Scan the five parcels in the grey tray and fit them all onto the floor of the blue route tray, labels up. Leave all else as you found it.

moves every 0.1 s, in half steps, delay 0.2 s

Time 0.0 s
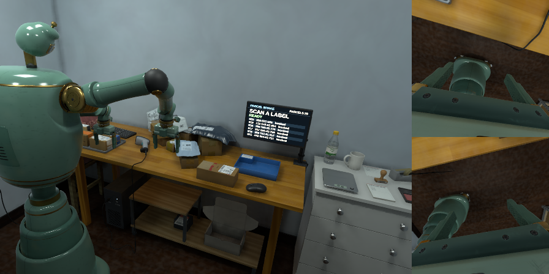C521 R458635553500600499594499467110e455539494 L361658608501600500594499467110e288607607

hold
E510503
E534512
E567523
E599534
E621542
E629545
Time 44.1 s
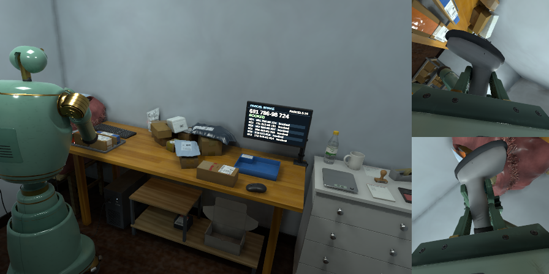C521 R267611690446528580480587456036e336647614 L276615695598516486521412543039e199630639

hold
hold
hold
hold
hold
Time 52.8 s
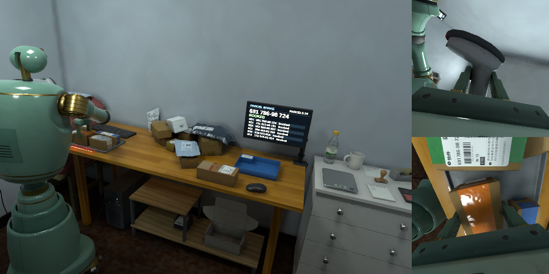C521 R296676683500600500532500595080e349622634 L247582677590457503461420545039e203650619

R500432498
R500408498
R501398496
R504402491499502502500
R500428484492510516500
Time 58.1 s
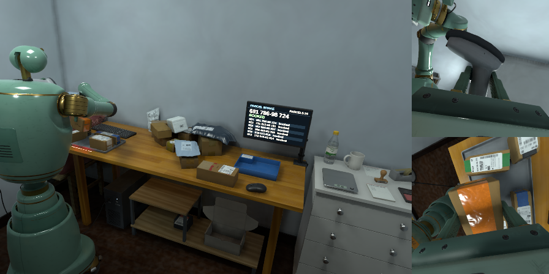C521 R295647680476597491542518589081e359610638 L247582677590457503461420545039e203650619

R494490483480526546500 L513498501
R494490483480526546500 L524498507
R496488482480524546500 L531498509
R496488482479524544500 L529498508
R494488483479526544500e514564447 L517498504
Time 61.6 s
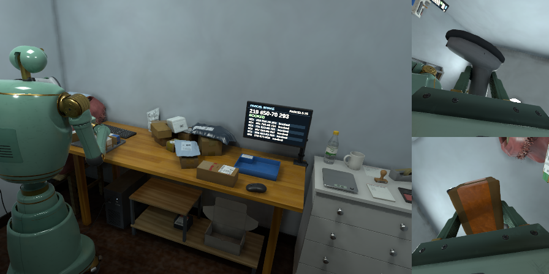C521 R295637666412469536472595512080e357663577 L253580675590456493464419545039e206649622

hold
hold
hold
hold
hold
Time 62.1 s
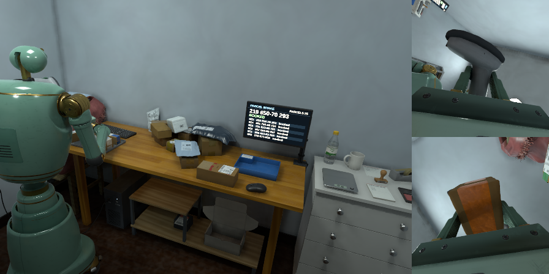C521 R295637666412469536472595512080e357663577 L252580674590456493464419545039e205650621

hold
hold
hold
hold
hold
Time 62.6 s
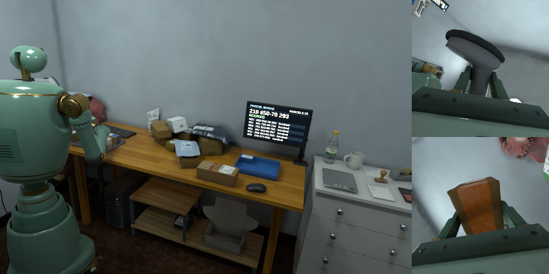C521 R295637666412469536472595512080e357663577 L252580674590456493464419545039e205649621

hold
hold
hold
hold
R511494493500498498500 L502506500503500505500e499498506
R522490487499496494500 L502516501508500515500e488490509
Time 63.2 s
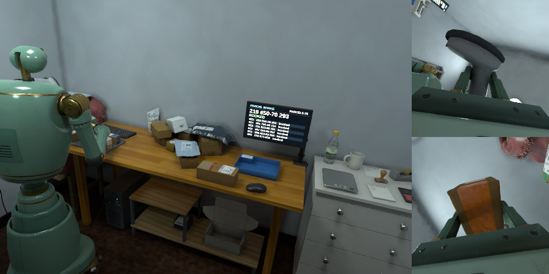C521 R295637666412469536472595512080e357663577 L252580674590456493464419545039e205650621

R531488483496496491500 L505530503513498530500e468478514
R537486481495496489500 L505542505518498543500
R538486479497496488500 L504550507522496548500
R538486479498496490500 L504550509524496550500
R538486479497496488500 L502552510524496550500e461464517
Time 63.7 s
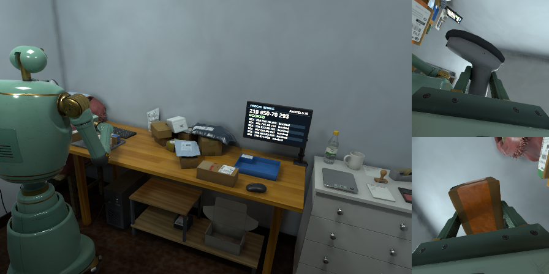C521 R301635663409476534478597508080e366661575 L253586675597476491480409537039e199646624

R541486480497496488500 L500552510522496550500e467466518
R539484481495496489500 L500552510522496550500e471466517
R539484481496494491500 L500550510522498550500e475466514
R539486481497496488500 L498550511522498550500e479468515
R538486479497496488500 L495550514522496550500e483472514
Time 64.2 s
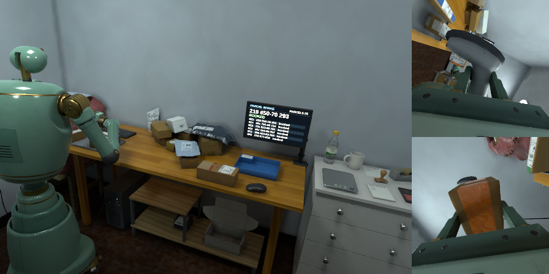C521 R312631658406488532489599504081e380656573 L254601678597523495523404516039e189636628

R538486479495496489500 L495548514524496550500
R541486480495496489500 L495548514524496550500
R540486478497496488500 L494548512522496550500
R539486481498494490500 L493546512522496550500e501482514
R533488484496496491500 L491544514524498550500e509488514
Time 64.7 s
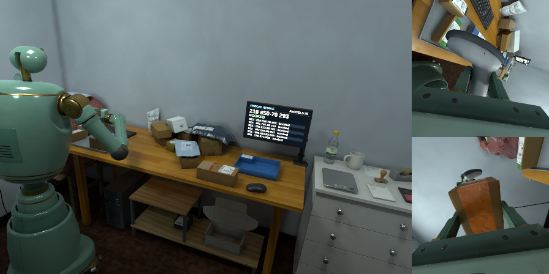C521 R323628653404500528500600500081e394648571 L254615682576564507564424498039e185629632

R527490485496498493500 L491542514524498548500
R514494491499498496500 L493540514524496550500
L491540512524496550500
R500498500 L491538514522496548500e518496516
L491534512521498544500
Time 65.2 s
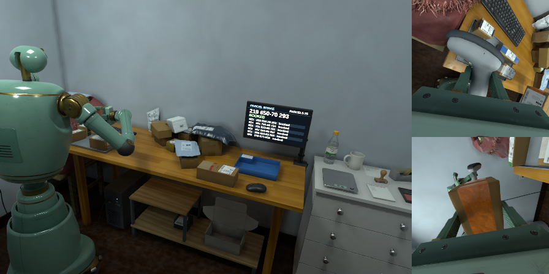C521 R330625649404509525508600498081e402641569 L251629686535589529594467488039e187624636

L496526507516498533500
L497516505509498522500
hold
L498500500501500504500
hold
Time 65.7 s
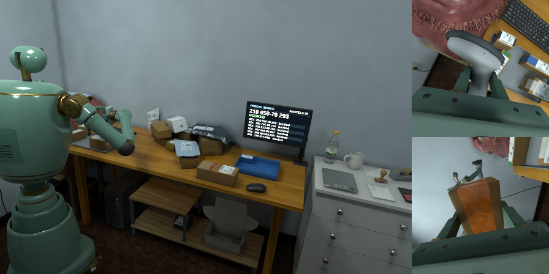C521 R331625649404508525508600498081e402641569 L250636689506591542599499488039e191624639

L500498498500500500500
hold
B500499500
B500495498
B499489496
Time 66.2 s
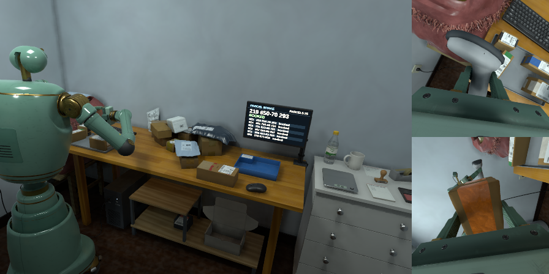C521 R331625650404508525508600498081e402641569 L250636689506590542599500488039e191624639

B499482494
B499475492
L501498498 B499469491
B498464489
B498459487
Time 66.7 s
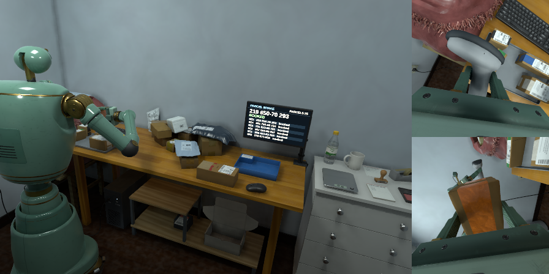C521 R339625647404509527508600498081e409641566 L259636689507590542599499486039e200624639

B497454485
B497450484
B497447483
B497444482
B496441481
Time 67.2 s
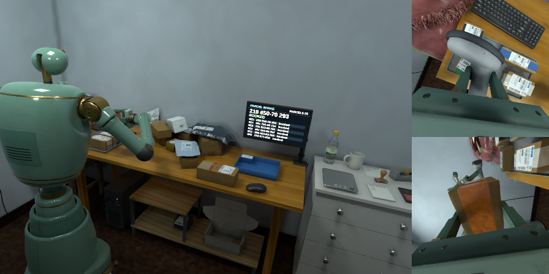C521 R366625640405508531508600497081e432641555 L288636685508590542598500481039e226624639

B496440481
B497440481
B497440481
B496441481
B496443482
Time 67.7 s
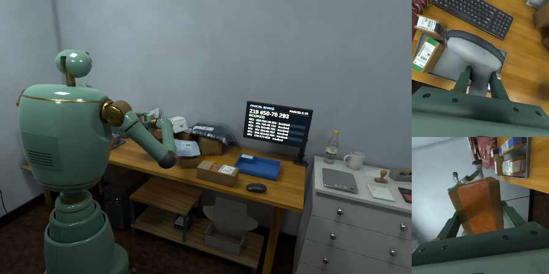C521 R403625628408508538508600497081e463641539 L328636678511590541597500474039e263624636

B497445482
B497448483
B497452485
B498456486
B498461487
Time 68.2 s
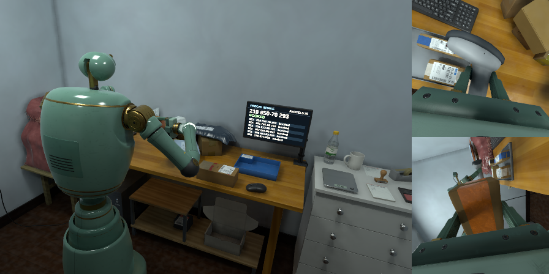C521 R437625614411508544507600496081e491641521 L366636669514590540595500468039e298624632

B498466489
B499472492
B499479494
B499485495
B499492497
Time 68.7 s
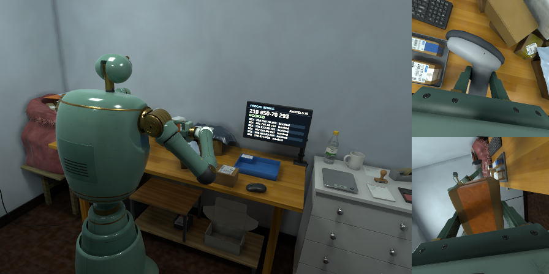C521 R461625603413508548507600496081e511641507 L392636661516590540593500464039e323624627

hold
hold
hold
hold
hold
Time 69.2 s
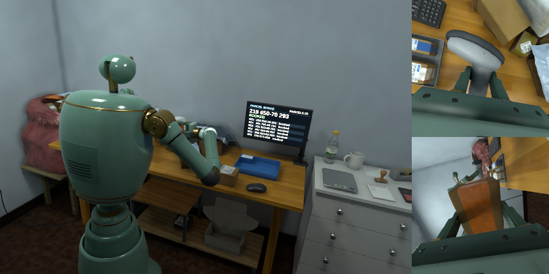C521 R463625601413509549507600496081e512641505 L395636660516590539593499463039e326624626

hold
hold
hold
hold
hold
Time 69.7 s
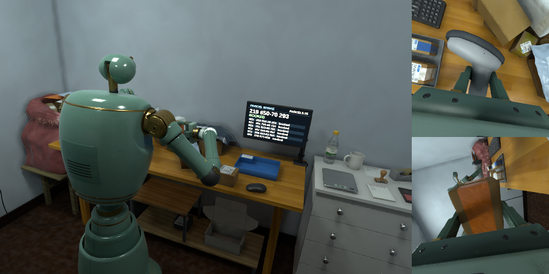C521 R464625601413508549507600496081e512641505 L395636660516590540593500463039e326624626

hold
hold
hold
hold
hold
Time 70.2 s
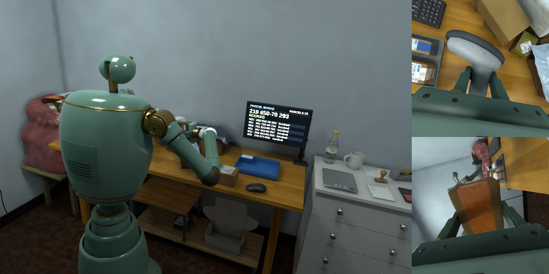C521 R464625601413508549507600496081e512641505 L396636660516590540593500463039e326624626

hold
hold
hold
hold
hold
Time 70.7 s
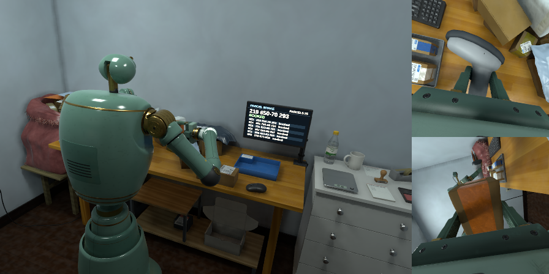C521 R464625601413508549507600496081e512641505 L396636660516590539593500463039e326624626

hold
L502510508499492503500
L506528520500484504500
L511552537500472509500
L514570552502462512500e555528493
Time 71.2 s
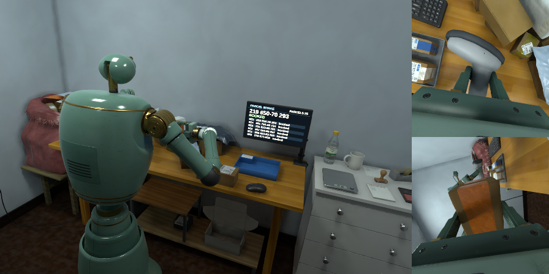C521 R464625601413508549507600496081e512641505 L396638661514591540594500467039e326624626

L516580557503456514500
L517584557503454514500
L514586552503454514500
L511586542503458514500
L509578529502472508500
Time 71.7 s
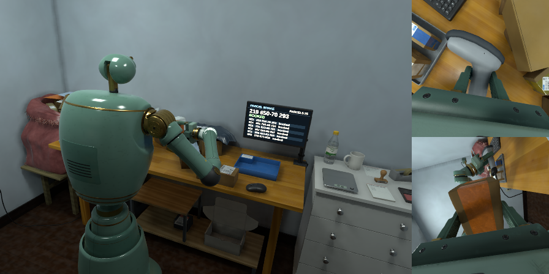C521 R464625601413509549507600496081e512641505 L400661677485591540599513508039e345630625

L508568519504488503500
L504564512
L504562507
L502552504
L500540500
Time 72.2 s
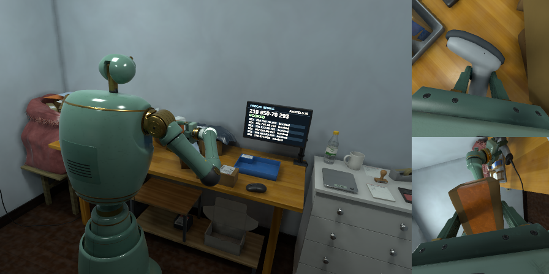C521 R464625601413508549507600496081e512641505 L402679682475589538596517521039e353631623

L499522498
hold
hold
hold
hold
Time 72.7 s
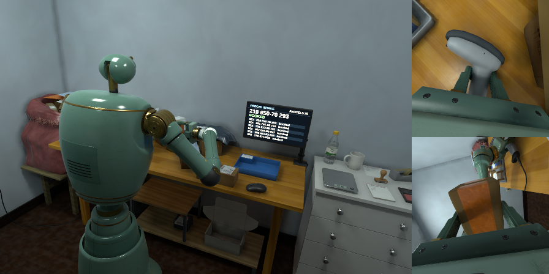C521 R464625601413508549507600496081e512641505 L402686682476589539596517521039e354633622

L499498498
L499502498
L499506498
L502508499
L499498498
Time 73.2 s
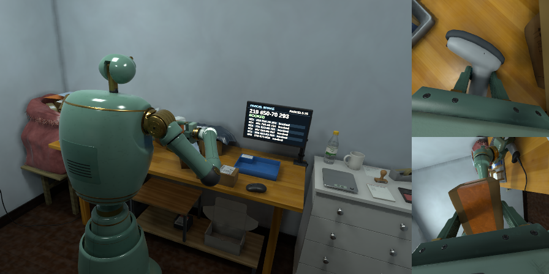C521 R464625601413508549507600496081e512641505 L402687682476589539596517521039e354633622

L501496497
hold
hold
hold
hold
L498498501500500500521
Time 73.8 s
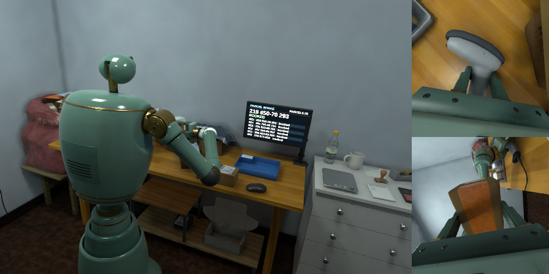C521 R464625601413508549507600496081e512641505 L402687682476589539596517521039e354633622

L500498500
hold
hold
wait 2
R495500507501498502500 L503484492
R490502519502496504500 L508466485
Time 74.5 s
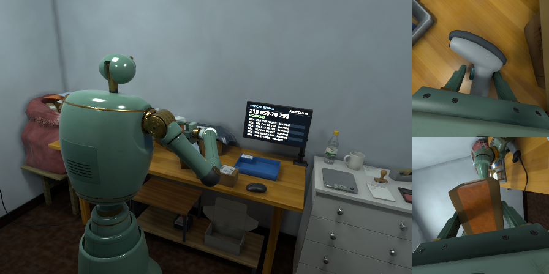C521 R464625601413508549507600496081e512641505 L402687682476589539596517521060e354633622

R478506536503492505500 L516440471
R468512551504488507500 L522422461498500496504
R466512559504488507500 L527428456494506485500
R466512556504488507500 L529444456489512470505e470506500
R473508544503492505500 L530456455485518458500
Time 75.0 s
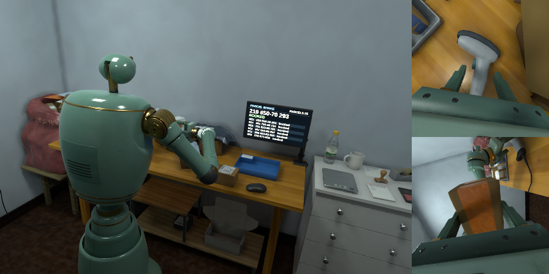C521 R459627608410504543504600498081e510644515 L406675677478590538597515521064e354634621

R483504527502496504500 L529462453484520452504
R492500511 L532464449483522450500
L532462449482522449505
L532462449482522449500
L532460449484522448505
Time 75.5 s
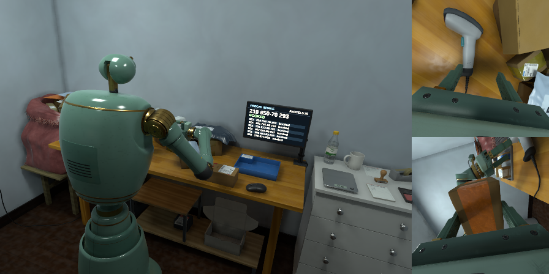C521 R453630618407500537500600500081e505647528 L415662663522594526597476503078e341638618

L532460449484522448500
L531458447483524446505e481534460
L528456447483524446500e489536458
L528454447484522448504e495534457
L527454448484522448500e503532458
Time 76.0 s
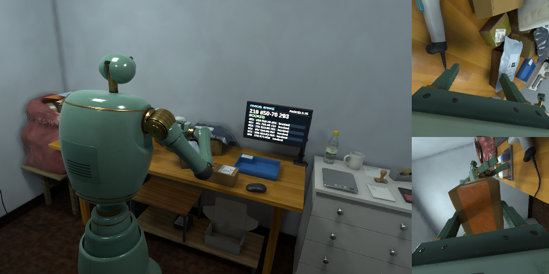C521 R453629618407500537500600500081e505647528 L423651650567574504574434492088e334646610

L527454448484522448505e509532457
L524452447482522449500e518530457
L522450448482522449505
L520452449484522448500
R499498498500498500500 L518456452485520451500
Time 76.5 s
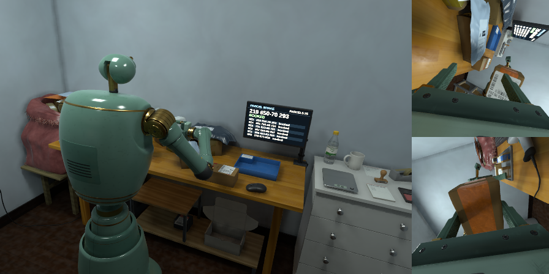C521 R453629618407500537500600500081e505647528 L429638636591535479534406493102e337654599

L513466464488516464500
L508476477491512475500
R500498500 L505488488495506487500
hold
hold
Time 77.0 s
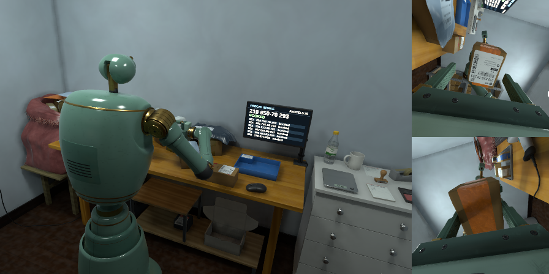C521 R453630618407500536500600500081e505646528 L433630627593502464502400500102e342657593

L499498498
L501498497
L513494491501502502500e516502501
L526488484503504501500
L537488480
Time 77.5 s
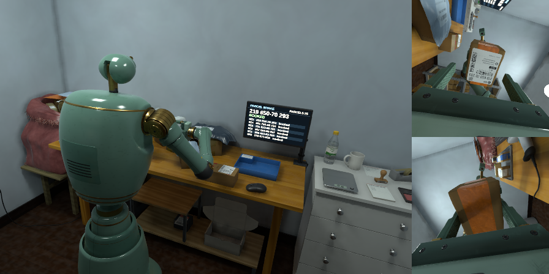C521 R453630618407500536500600500081e505646528 L433629627593500463500400501102e343657592

L542494480
L540498481
L533498485
L518498491
L504498495500500500500
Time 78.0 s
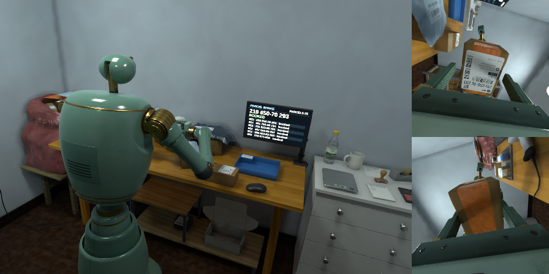C521 R453629618407500536500600500081e505647528 L442627622592500462500400499102e350658592

hold
L499500498500500500463
L500500500
hold
hold
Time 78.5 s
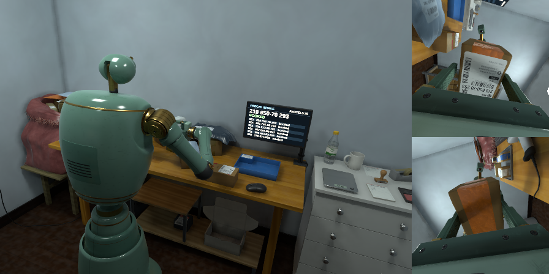C521 R453630618407500536500600500081e505647528 L445627621592500462500400500082e352658592

hold
hold
R499498498500500500522
hold
hold
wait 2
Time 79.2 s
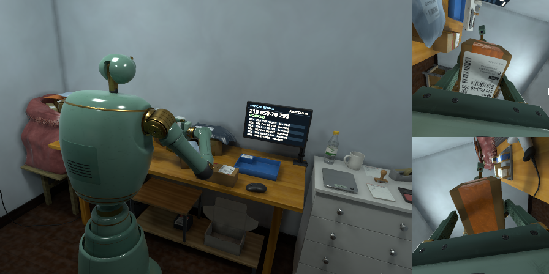C521 R453629618407501537500600499103e505646528 L445628621592501462501400499080e351658592

hold
R509500495 L494496501
R524500490 L487498505
R550500478 L479498507
R574500465 L475500509
R578502459497500490500 L479504507503500505500e487498505
R561506461490500473500 L488510502507500517500
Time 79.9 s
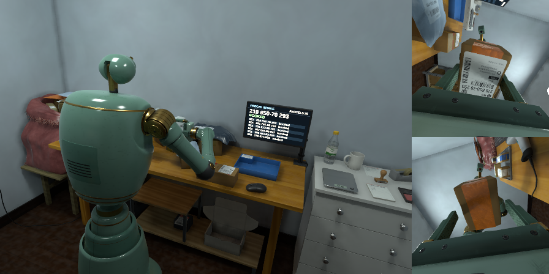C521 R459630616407500537500600499103e508645526 L442627622592501462501400499080e349658592

R540510465485500458500 L495516498511500530500
R529514469480500449500 L497522495518500543500
R525516471478500446500e546434489 L499528494522500550500e483464559
R527514470477500444500 L499530494521500552500e493458560
R526512468477500444500 L499528494521500552500e501452563
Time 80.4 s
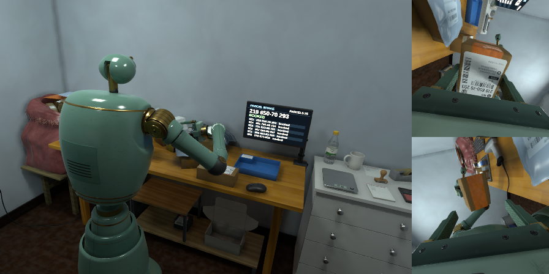C521 R474632607411529536527596489103e521632517 L440631623590524463522403491080e344654600

R527512465478500446500 L496528493523500551500e508446566
R527512465478500446500 L496526493523500551500e516442564
R530510466477500444500 L494526494521500552500e527436560
R531508465477500444500 L494524497521500552500e536430556
R530506464478500446500 L492524497521500552500e544428549
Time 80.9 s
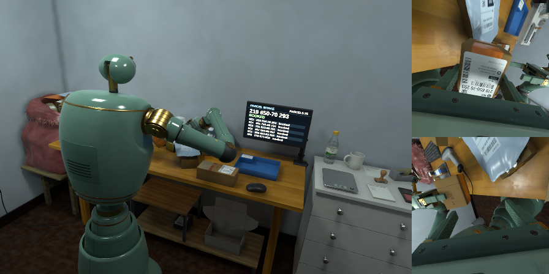C521 R481635598438575525569566472103e530615517 L439640621566570473565429474080e345641616

R530504464478500446500 L492524497521500552500e552426543
R531504465476500447500 L491524496521500552500e559424534
R527502470481500456500 L492526497522500550500e560430523
R518500479488500468500 L492528497519500544500e558444512
R510500485492498481500 L494540497514500531500e542478498
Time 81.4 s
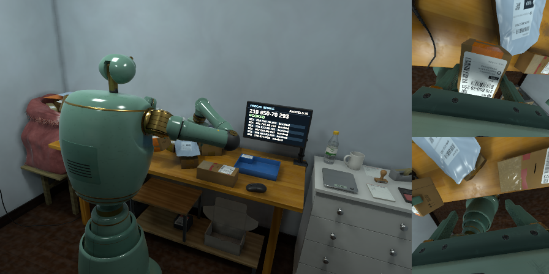C521 R490637589484598507591518463103e532604525 L438648620523597490590474464080e357622629

R503500494495498491500 L499558494507500514500e519522485
R499498498 L502570495e500552475
L500576496e494560472
L498568496e492552472
L498554496e493540479
